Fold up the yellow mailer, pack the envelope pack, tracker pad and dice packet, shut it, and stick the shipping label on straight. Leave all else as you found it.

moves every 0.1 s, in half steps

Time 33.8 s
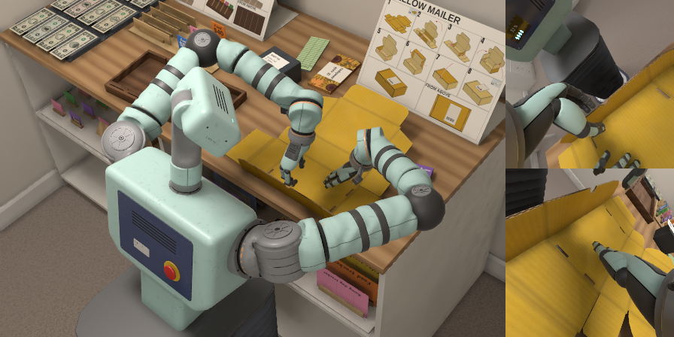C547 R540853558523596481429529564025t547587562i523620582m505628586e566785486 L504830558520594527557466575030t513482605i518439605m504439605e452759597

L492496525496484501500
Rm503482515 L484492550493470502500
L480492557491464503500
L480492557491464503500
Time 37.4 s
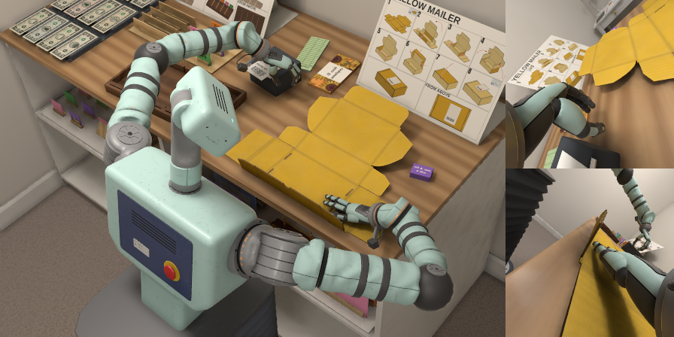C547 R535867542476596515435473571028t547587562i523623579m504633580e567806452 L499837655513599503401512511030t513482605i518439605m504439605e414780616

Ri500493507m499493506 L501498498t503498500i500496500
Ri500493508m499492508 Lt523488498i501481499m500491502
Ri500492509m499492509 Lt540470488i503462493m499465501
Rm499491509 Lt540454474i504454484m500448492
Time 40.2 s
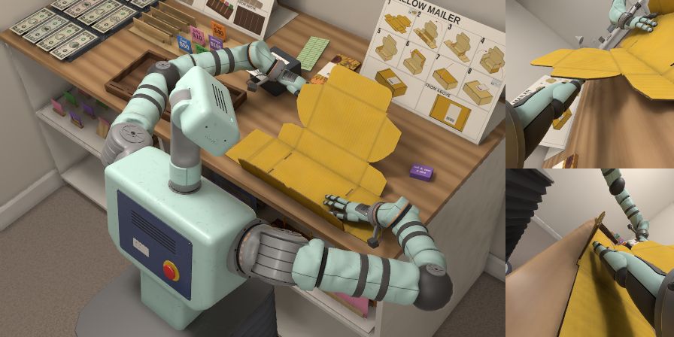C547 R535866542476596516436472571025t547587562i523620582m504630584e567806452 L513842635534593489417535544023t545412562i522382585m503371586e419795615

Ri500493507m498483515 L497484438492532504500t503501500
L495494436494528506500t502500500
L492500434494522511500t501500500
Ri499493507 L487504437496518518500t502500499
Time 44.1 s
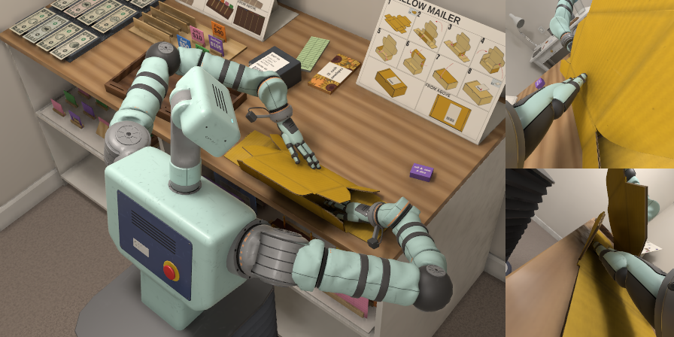C547 R535866542475596516435471571025t547587562i523620582m504629585e566806452 L499850590482598491421491560026t547413563i523377578m504371586e422780615

hold
Rm497476518 Li508507508
hold
Li508509509m501502502
Li508508508
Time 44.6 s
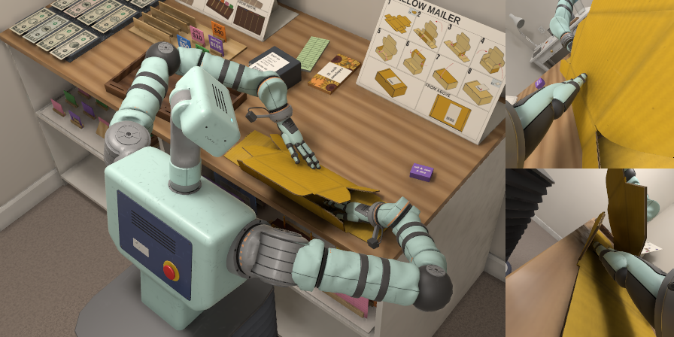C547 R535866542475596516435471571025t547587562i523619582m504629585e566806452 L499850590482598491421491560026t547413563i523377579m504372586e422780615

Ri499499501m497476519 Li508508508
Li507509509
Li507510510m501502502
Ri499499502
Li507511510m501502502
Lm501501502
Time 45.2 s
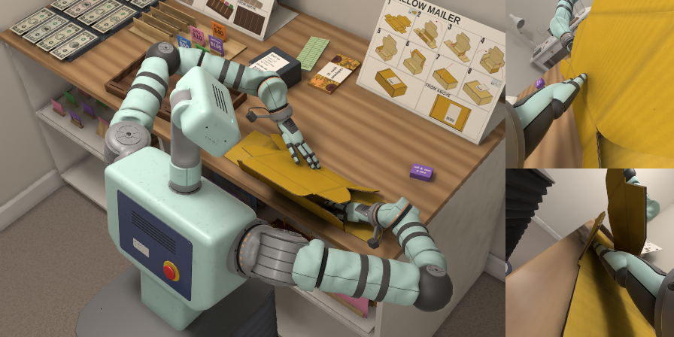C547 R535866542476596516435471571025t547587562i522620582m504629585e566806452 L499850590482598491421491560025t547413563i523378579m504372586e422780615

Ri499499501m496475520 Li507511511
hold
Li507511511m501501501
Lm501501501
hold
Lm501500500
Rm497475519
Li507512511
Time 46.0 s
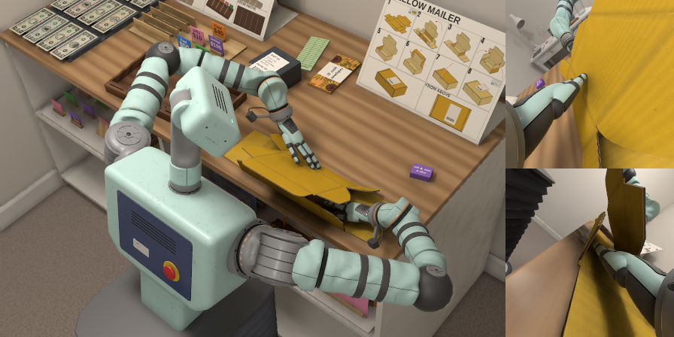C547 R535866542476596516435471570025t547587562i522620582m504629585e566806452 L499850590483598491421491560025t547413563i523378580m504372587e422780615

Lm500500499
Rm497474519
Ri500499501 L495510496i507513511
Lm500499499
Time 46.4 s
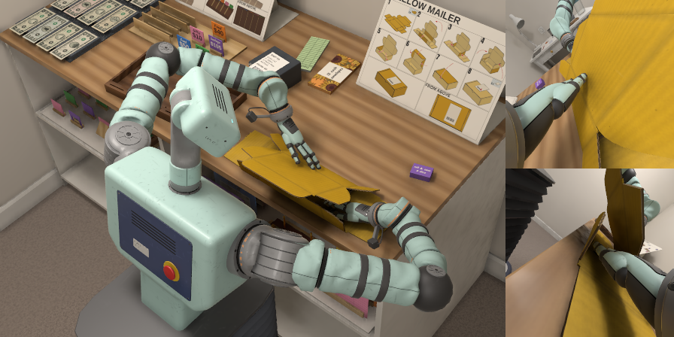C547 R535866542476596516435471570025t547587562i522620582m504629585e566806452 L499850590482598491421491560025t547413563i523379581m504372586e422780615

Li506513511
hold
Li506513511
Li506514512
Ri500500501 L504500508503504509500
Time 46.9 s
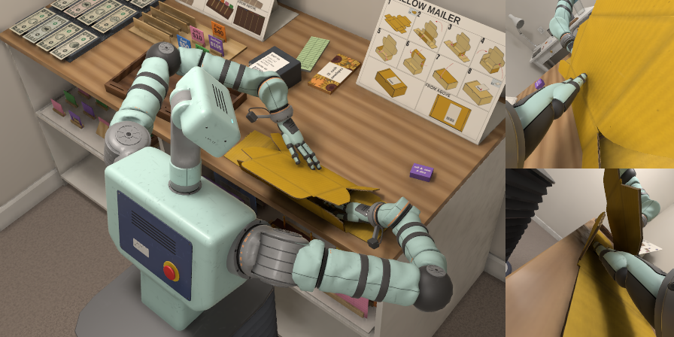C547 R535866542476596516435471571025t547587562i522620582m504629585e566806452 L499850590482598491421491561025t547413563i523380581m504371585e422780615

Ri499500500m497474520 L517486526500500515500
Ri500499500 L520474544497498516500
Ri500500499 L513468557498498514500i502509507
Ri501500500 L492464565500500506500i501505504
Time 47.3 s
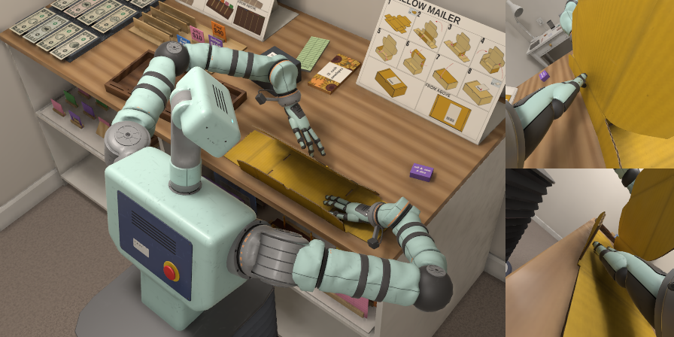C547 R535866542476596516435471571025t547587562i522620581m504629585e567806452 L502845598473596488421486559019t547413563i529392592m504371585e428778613

L464466573504506499500i500502502
Ri500500501 L446468577506508494500i498499500
Rm497473520 L440470577507510492500i496494496
R497504501 L436468574509510492500t500500499i495490492
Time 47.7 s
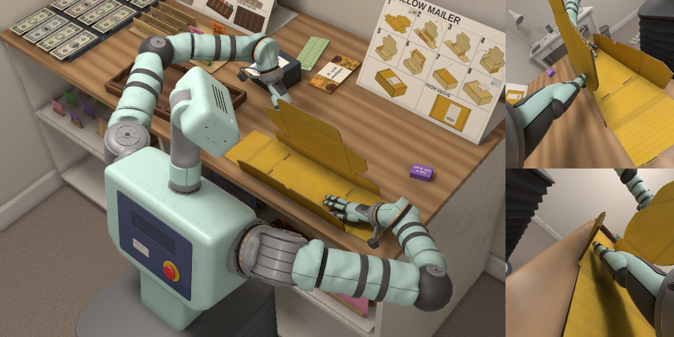C547 R535866542476596516435472571025t547587562i523621581m504629586e566806452 L490837617477597494424486563020t547413563i526390591m504371585e418775615

R491486508i500500499m497473520 L431464564511508491500i495491492
R489466509i500501498 L424460553511506491500i497493493
R492454506i500500499m497476515 L417458543513506492500i499495495
R499444502490494491500m498488508 L415456536513506492500
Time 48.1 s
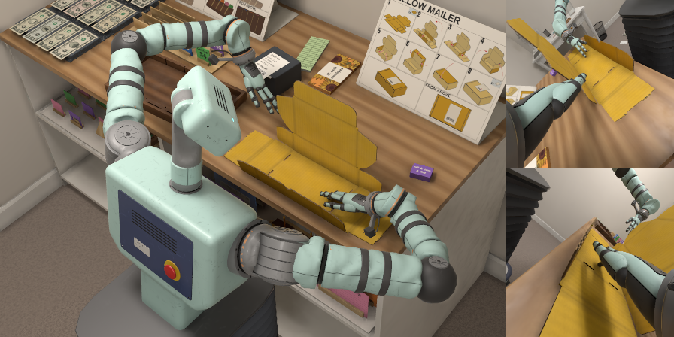C547 R534858544478597513434475571013t547587562i523621580m501604604e568801453 L473829629485599504426486566025t547413562i523381582m504371585e401769615

R510438495490484486500i500499501m500501500 L414454533513506492500
R518438491491476482500m502521486 L433464525511504493500
R519442492492474481500m503522484 L469482511505502497500
R519444492491474482500m502517486 L493496502t499499500
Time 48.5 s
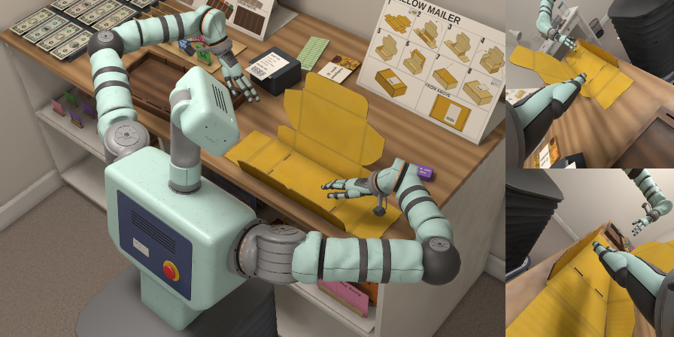C547 R538845542490599504420489559022t547587562i523620581m503623592e569791457 L462823633489599511427485567025t547413562i523380582m504371585e388766612

R522446490493472483500m501508492
R522446490493472483500m501504496 Lt500500501
R518444489491474482500
R518444491491474482500
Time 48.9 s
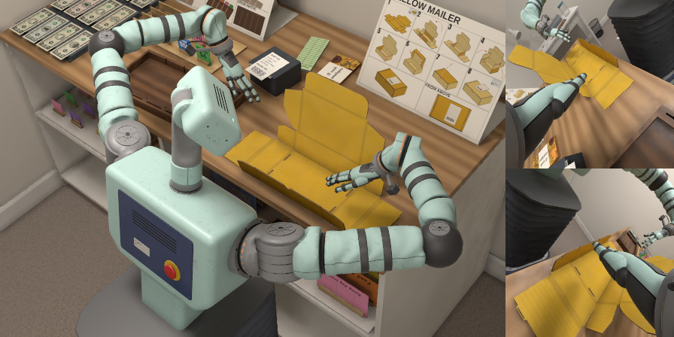C547 R542835540501600499410502544025t547587562i523620581m504629586e570782461 L462823633489599511427484567025t547413563i523380582m504371585e388766612

R518444491491472482500
R513458492494478486500
R508480496 Lt501500500
hold
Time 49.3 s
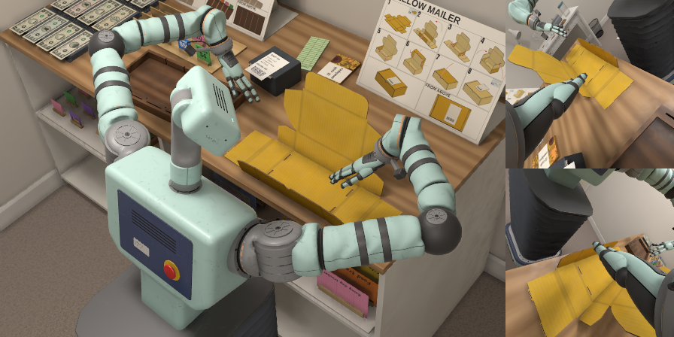C547 R546826539511599496405512530025t547587562i523620581m504629586e569776464 L462823633489599511427485567025t548413563i523380582m504371585e388766612

R499498497
hold
Lt499499500
hold
R501500498 L499496497
hold
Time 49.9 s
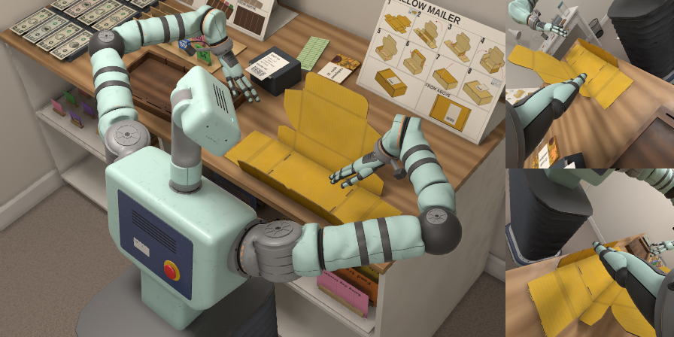C547 R546826539511599496405512530025t547587562i523620581m504629586e569776464 L462823633489599511427485567025t547413563i523380582m504371585e388766612

hold
hold
Lt503501501i499501502m500500501
Lt516516510i498508509m500506506
Lt518540525i497515514m500518514
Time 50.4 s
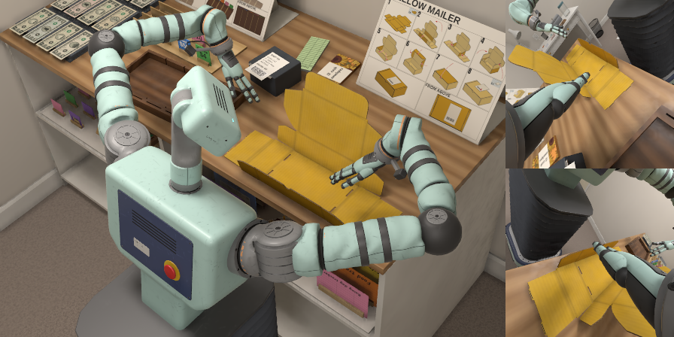C547 R546827539511599496405512530025t547587562i523620581m504629586e569776464 L462823633489599511427485567028t556420567i522384587m504374589e388766612

R499498497 Lt500564537i496522517m500527517
Lt464577534i497522514m500530513
Lt454562519i498517509m500523507
Lt462535506
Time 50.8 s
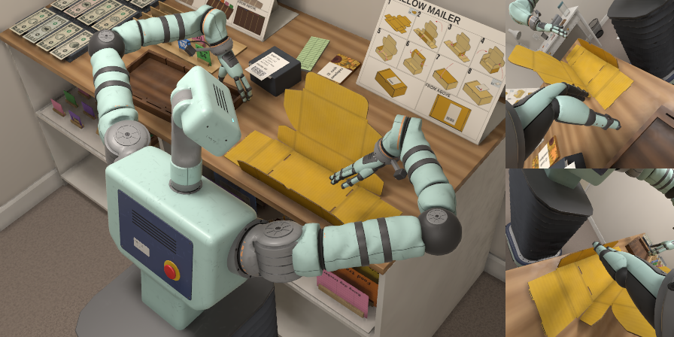C547 R546827539511599496405512530025t547587562i523620581m504629586e569776464 L462823633489599511427485567078t528498606i518408603m504407605e388766612

Lt482519498
Lt492509498
Rt502499501i500499502 Lt494505498
Rt515484510i498492509m500494505
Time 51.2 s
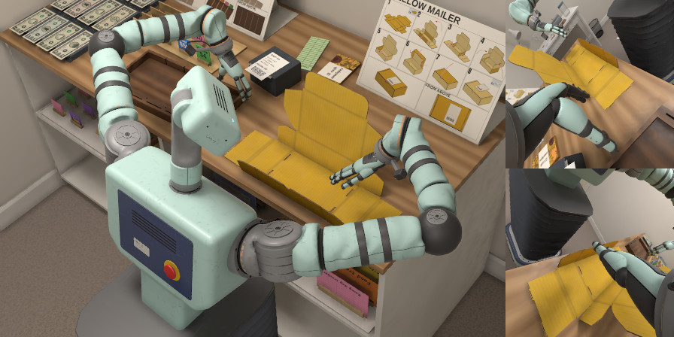C547 R546827539511599496405512530026t549586563i523620582m504629586e569776464 L462823633489599511427485567081t514511603i518410604m504410605e388766612

Rt517460525i497483516m500486512
Rt500436537i496477518m499473516
Rt465423533i497478514m499469513
Rt454438519i498483509m500475508
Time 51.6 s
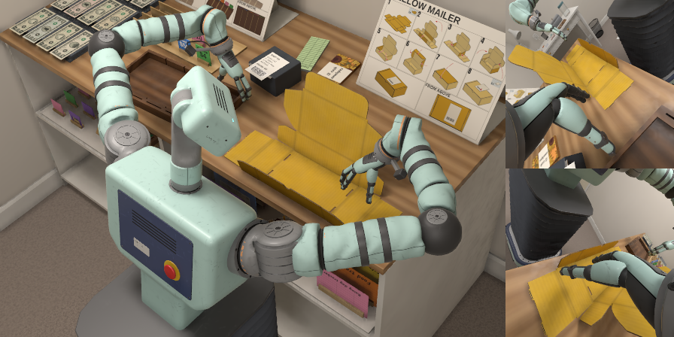C547 R546827539511599496405512530059t554529599i519598600m503603603e569776464 L462823633489599511427485567081t513511603i518410604m504410605e388766612

Ri499491504
Rt482481498m500495501
hold
R509502499501504504500t493501500i500495501m500495500 L505498478500508500500t500495502i500505502m500505500
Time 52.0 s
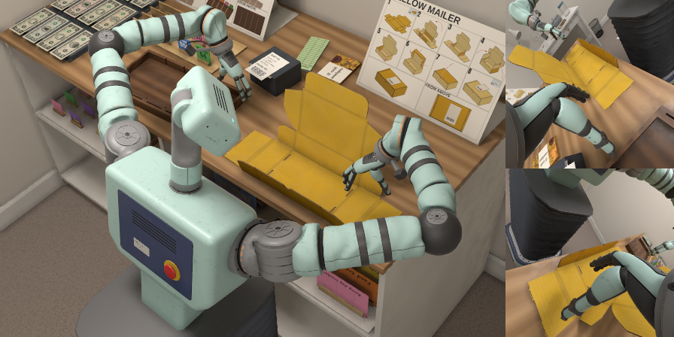C547 R546827539511599496405512531081t517490604i518589604m503590605e569776464 L462823633489599511428485567081t512511603i518410604m504410605e388766612

R527508502503512516500t495504501m500495500 L516500444502524501500t500492502i500508502m500503500e516492501
R541514505505516525500t496506501i500495501m500490500e503520499 L525502422502534501500t500497501i500506501
R546516506505518525500t499506500i500499499m500496500 L529502417500536500500t500496500i500505500m499505500
R544514506505518525500t500510500i500496499m500492500 L527502416500538500500t500492500i500507500m499511500
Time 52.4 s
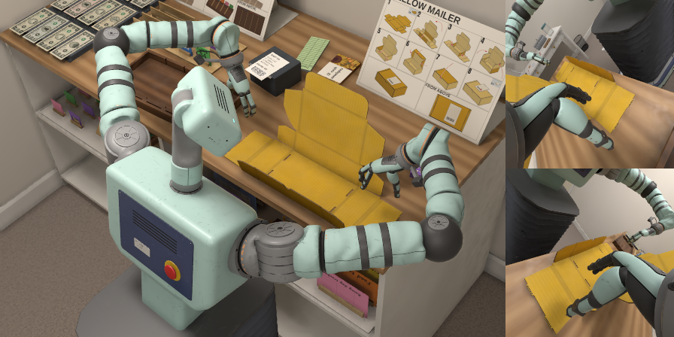C547 R555830541493600498410494542070t513498605i518580607m503581605e569780463 L468824617492599514447483583074t513504605i518419606m503416605e392764612

R542516505505518525500t500508500i500496499m500496500 L525502416500538500500t500490500i500504500m500512500
R542516505505518525500t500511500m500491500 L526502418500536500500t500490500i500508500m500512500
R542516505505518525500t500504500i500494499 L526504418500536500500t500498500i500501500m500501500
R541516505505518523500t500507500i500492499m500491500 L526502418500536500500t500491500i500508500m500503500
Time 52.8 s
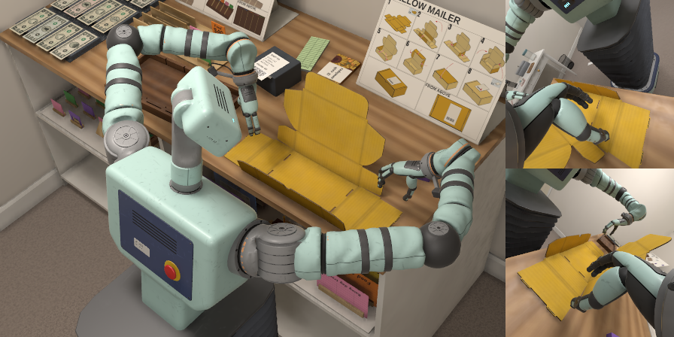C547 R563834542475597503418477552054t513507605i517575606m503573606e570787464 L474825601495598517470482594055t513494605i518426606m503427605e400764613

R541516505505518523500t500508500i500491500m500490500 L524502417500536500500t500499500i500501500m500502500
R530512503503514518500t500504500i500496500m500495500 L523504421500538500500t500494500i500506500m500509500
R512504502502508507500t500503500i500495500m500495500 L523506428500538500500t500492500i500509500m500512500
R500498500t500503500 L518506437500536500500t500491500i500511500m500511500
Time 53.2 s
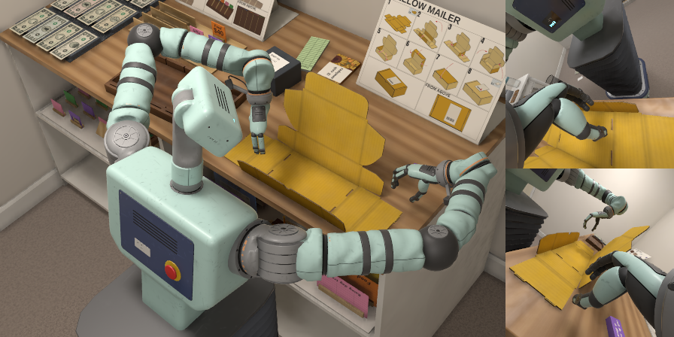C547 R569837544463593508427466560040t513513605i517565606m504565606e570791466 L481827582500598519501481598039t513487605i518434606m503436605e413764614

Rm500498499 L514508448501536498500t500492500i500507500m500505500
Rt500511498i500493499m500495499 L511512457501536498500t500496500i500506500m500503500
Rt500502500i500498500m500499500 L510514463503534499500t500499499i500503499
Rt500499500i500501500m500501500 L511514466503534499500t501493498i500507498m500504499
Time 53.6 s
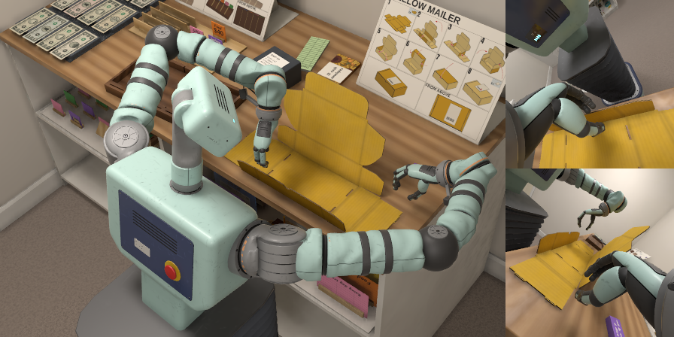C547 R569837543464593508427466560030t513519604i517561605m504562605e570791466 L484830573506598519528480594028t513481605i518441605m503441605e424765612

L510514468503536499500t500498500i500501500m500501500e547498485
Rm500501500 L510514468503536497500
L510514468503534497500
L508514469504534499500t500501500
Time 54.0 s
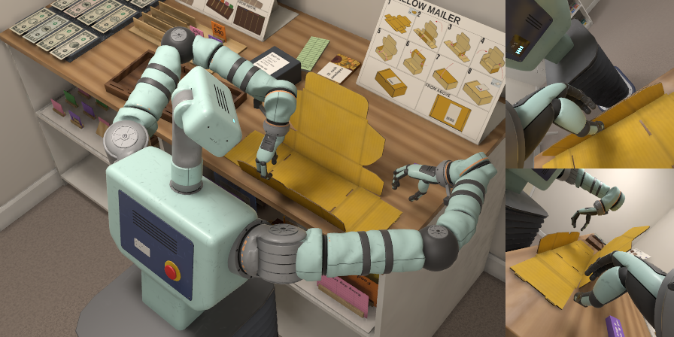C547 R569837543464593508427466560035t513516605i517563605m504563605e569791466 L487833566512597519549477584025t513479605i518442606m503442605e435765609

L508514469504534499500
L505510477503526499500
L502502488501512498500
hold
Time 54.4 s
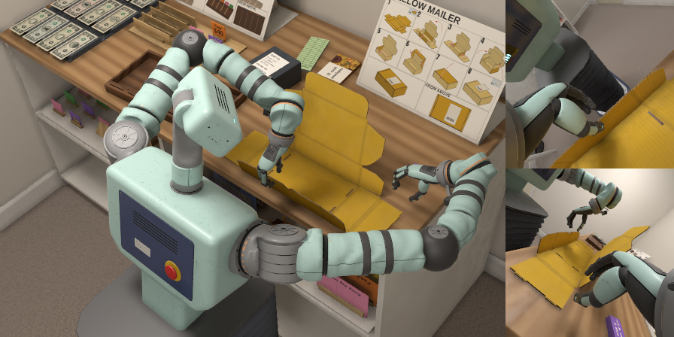C547 R570837543464593508427466560035t513516605i517563605m504563605e569791466 L489836562516597519564476573026t513480604i518442606m503442605e441765605

L496498501
hold
hold
hold
R496494501
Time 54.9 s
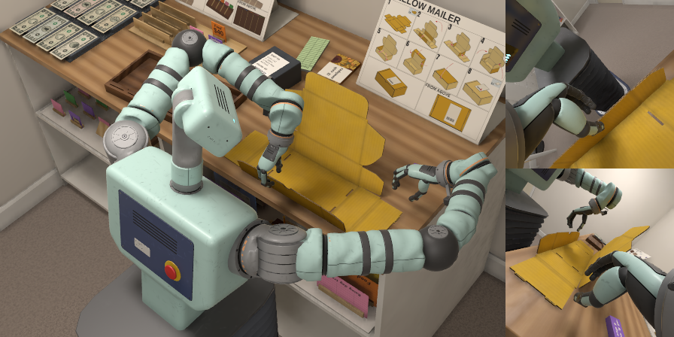C547 R570837543464593508427466560035t513516605i517563605m504563605e569791466 L489836562516597519564475573026t513480604i518442606m503442605e441765606

hold
hold
hold
L503526505t500499500i500501500m500501500
L505554510501502498500t500497500i500503500m500503500
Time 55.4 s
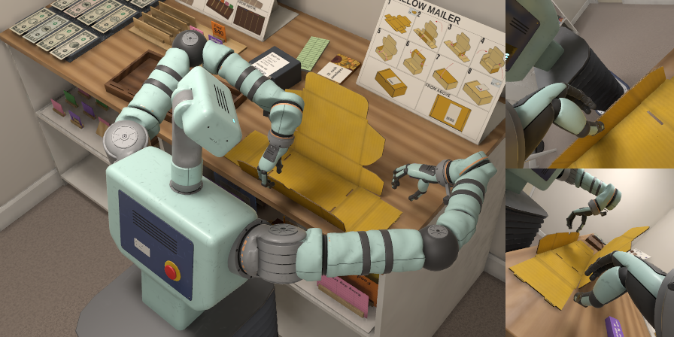C547 R569836544464593508427466560035t513516605i517563605m504563605e569791466 L489839562516597519564475573025t513480604i518442606m503442605e442766606

L506558513t500495499i500504499m500502499
L505550512503500499500t500498500i500503500m500502500
L504544508t500499500
L503534505t501491498i500506498m500503499
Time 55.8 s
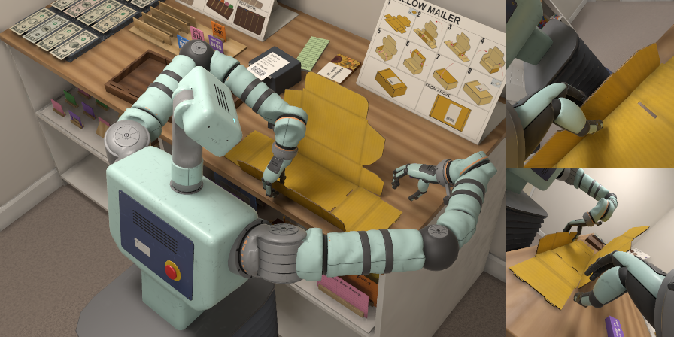C547 R569836544464593508427466560035t513516605i517563605m504563605e569791466 L491850565516597519564475572019t513477604i518445605m503444605e445774606

L501518504t500499500i500502500m500502500
Lt500496499i500503499
Lt501490497i500507498m500504499
L496496499t499499501i500501501m500504500
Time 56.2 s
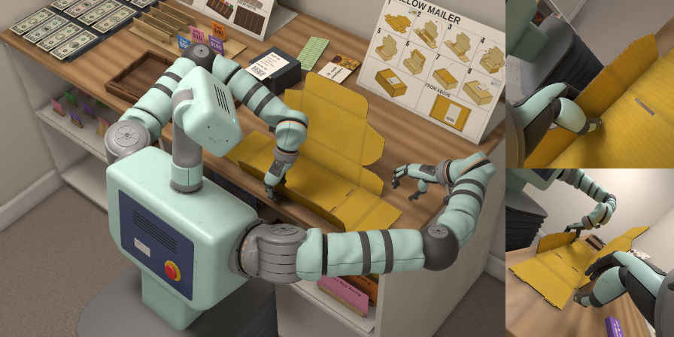C547 R569836544464593508427466560035t513516605i517563605m504563605e569791466 L492854565517597520564474572009t513471603i518450604m503447605e445775606

Lt500499500i500501500m500501500
Lt500492497i500506498m500504499
Lt502483493i499512495m500507497
Lt499503502i500498502m500501501
